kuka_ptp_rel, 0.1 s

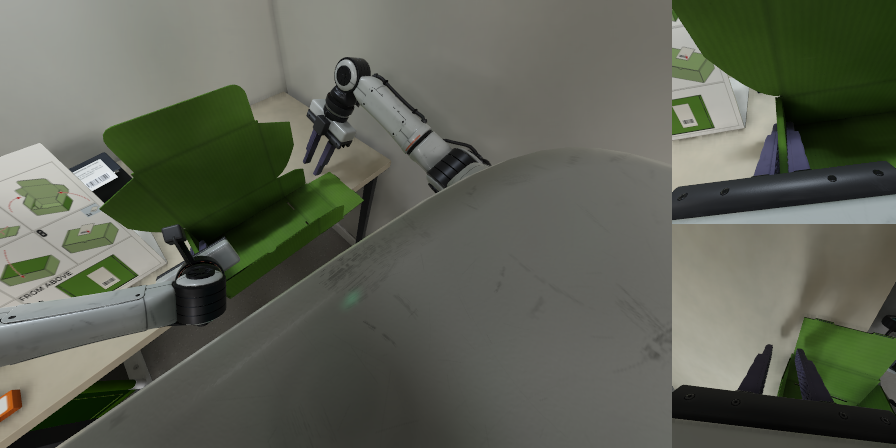R joints 43 35 -20 76 60 -94 96, 577 -291 850, 20 36 -91, -97 -7 -24, 39. L joints 84 17 -122 113 -160 85 -59, 513 73 835, 79 6 -61, 7 -100 -1, 9. Torso joints 356. Base. Head -37 57. Camera 126 -42 1312, 44 -33 -84, -60 -80 0

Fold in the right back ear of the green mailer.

R: PTP_REL {A1 1.10, A2 -1.27, A3 -0.79, A4 -1.22, A5 -0.45, A6 0.06, A7 -0.44}
L: PTP_REL {A1 0.07, A2 0.98, A3 -0.23, A4 0.72, A5 -0.13, A6 0.51, A7 0.53}
L: GRIP(7.4)
SET_base({forward -1.0, left 0.0, turn_left -1.01})
